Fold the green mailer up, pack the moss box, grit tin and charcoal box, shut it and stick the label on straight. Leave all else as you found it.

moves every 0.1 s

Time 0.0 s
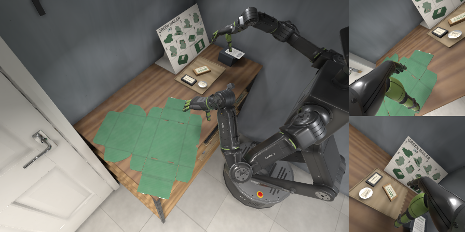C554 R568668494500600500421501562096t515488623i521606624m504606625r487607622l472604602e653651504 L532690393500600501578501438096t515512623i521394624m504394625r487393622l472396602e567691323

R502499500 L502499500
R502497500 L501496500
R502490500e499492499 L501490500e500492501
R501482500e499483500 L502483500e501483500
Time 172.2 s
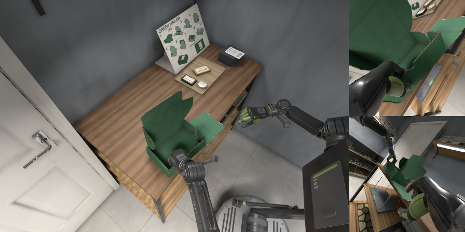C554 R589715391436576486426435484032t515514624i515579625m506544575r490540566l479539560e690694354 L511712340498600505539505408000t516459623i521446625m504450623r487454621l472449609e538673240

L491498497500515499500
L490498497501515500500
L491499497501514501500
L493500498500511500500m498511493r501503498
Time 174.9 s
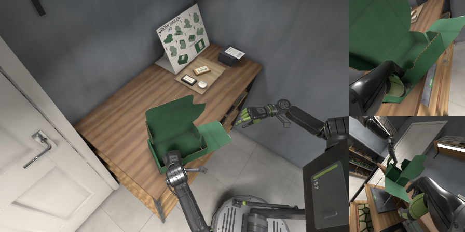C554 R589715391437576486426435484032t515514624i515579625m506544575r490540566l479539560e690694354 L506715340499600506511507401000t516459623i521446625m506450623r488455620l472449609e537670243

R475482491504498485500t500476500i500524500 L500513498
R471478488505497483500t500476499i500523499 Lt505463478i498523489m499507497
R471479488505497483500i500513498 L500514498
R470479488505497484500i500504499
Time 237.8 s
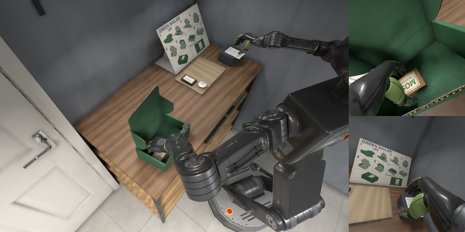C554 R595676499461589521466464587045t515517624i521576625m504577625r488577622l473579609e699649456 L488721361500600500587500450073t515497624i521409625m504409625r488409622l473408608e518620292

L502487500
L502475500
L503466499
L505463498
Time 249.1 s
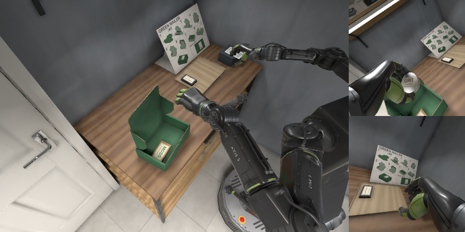C554 R584675474461589521465464587045t515517624i521576625m504577625r488577622l473579609e689650444 L518643367484592536553538424049t514486624i522421625m504424624r488428622l472426609e565611259

L493484465504492499500e518534481
L498494486
hold
hold
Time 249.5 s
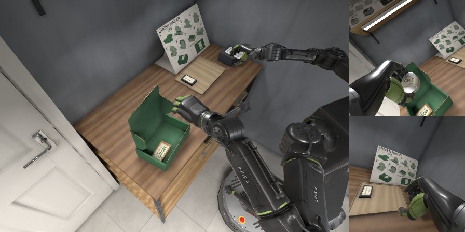C554 R584675473461589521465464587045t515517624i521576625m504577625r488577622l473579609e689650444 L516639358482591538559541430049t514486624i522421625m504424624r488428622l472426609e570620254

hold
L502498500
Lt503483498
R502498499 L502498499
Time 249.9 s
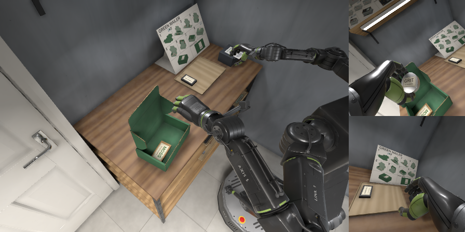C554 R584675474461589521465464587045t515517624i521576625m504577625r488577622l473579609e689650444 L516639358482591537558540430049t514486624i522421625m504424624r488428622l472426609e570620254

hold
L502498500
hold
hold
B502500500
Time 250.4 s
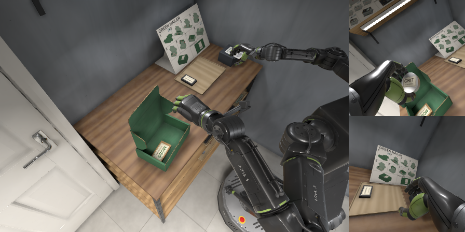C554 R585675474461589521465464587045t515517624i521576625m504577625r488577622l473579609e689650444 L516638358482591537558540430049t515486624i522421625m504424624r488428622l472426609e570620254

B511502500
B525506501
B537509501
B543509501
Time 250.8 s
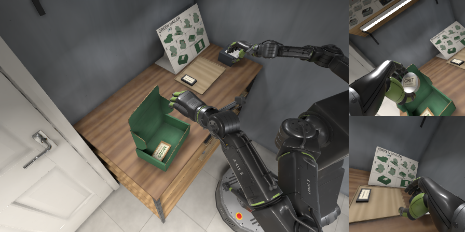C554 R580674480460589522465463586045t515517624i521576625m504577625r488577622l473579609e683650452 L511638364481591538558541430049t515486624i522421625m504424624r488428622l472426609e564620262

B542509501
B535508501
R506495496501500501500 B522505501
hold
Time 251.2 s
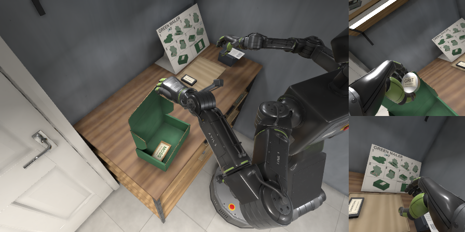C554 R568676496461590521465465587045t515517624i521576625m504577625r488577622l473579609e675650465 L500639380482591536559540430049t515486624i522421625m504424624r488428622l472426609e556620274

hold
hold
R500500501
hold
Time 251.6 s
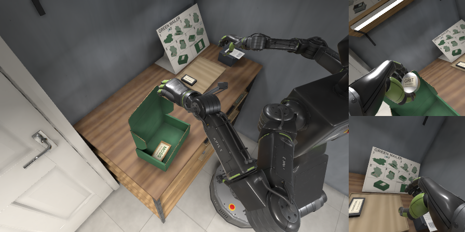C554 R571674493460589522465463586045t515517624i521576625m504577625r488577622l473579609e675650465 L502638376481591538559541430049t515486624i522421625m504424624r488428622l472426609e556620274

hold
hold
hold
hold
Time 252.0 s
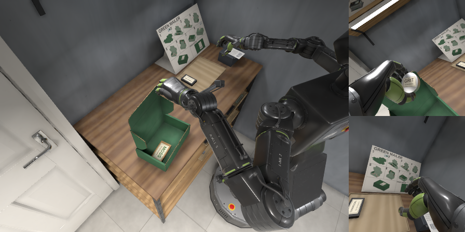C554 R569675494460589521465464586045t515517624i521576625m504577625r488577622l473579609e674650465 L501639378482591537559540430049t515486624i522421625m504424624r488428622l472426609e556620274

hold
L501520501496496497500e492506502
L501542502492492494500e488503505
L501549502491490493500e488494507
